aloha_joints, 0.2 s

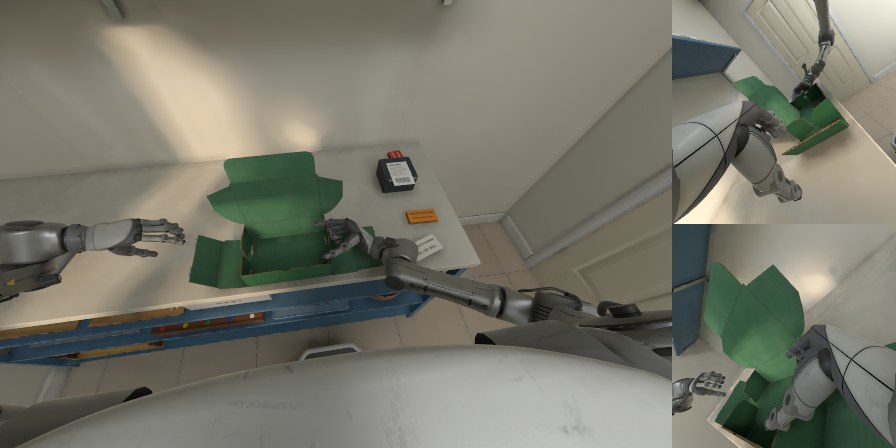R joints 10 41 -57 111 45 5 74, 473 -19 882, -10 99 -8, 99 10 -3, 65, tips 10 -5 134, 16 106 136, 6 47 80, -11 44 72. L joints 26 84 -68 87 -8 55 49, 484 406 916, 16 -41 -90, -15 89 -43, 85, tips 11 -2 134, 25 -103 136, 7 -103 135, -11 -104 132. Torso joints 792. Base. Head -8 56. Camera 121 -8 1478, 55 -8 -83, -14 -99 0
[0.452, 1.473, -1.193, 1.526, -0.142, 0.957, 0.853, 0.82, 0.011, -0.002, 0.134, 0.025, -0.103, 0.136, 0.007, -0.103, 0.135, -0.011, -0.104, 0.132, 0.180, 0.722, -0.997, 1.937, 0.782, 0.080, 1.298, 0.63, 0.010, -0.005, 0.134, 0.016, 0.106, 0.136, 0.006, 0.047, 0.080, -0.011, 0.044, 0.072, 0.792, 0.000, 0.000, 0.000, -0.140, 0.979]

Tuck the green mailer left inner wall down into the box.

[0.396, 1.470, -1.151, 1.545, -0.107, 0.912, 0.754, 0.65, 0.013, -0.012, 0.134, 0.025, -0.093, 0.136, 0.007, -0.094, 0.135, -0.011, -0.094, 0.132, 0.194, 0.723, -1.030, 1.903, 0.777, 0.137, 1.279, 0.64, 0.009, -0.005, 0.133, 0.016, 0.107, 0.136, 0.006, 0.047, 0.081, -0.010, 0.044, 0.072, 0.791, 0.000, 0.000, 0.000, -0.140, 0.976]
